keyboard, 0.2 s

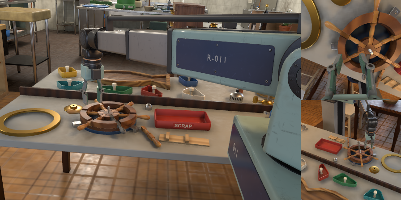R -193 396 1011, 0 100 0, 86 0 52, 44. Base. Camera 500, 2 36 93, 100 -7 0

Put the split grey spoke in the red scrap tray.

> d38 f15 s11 e2
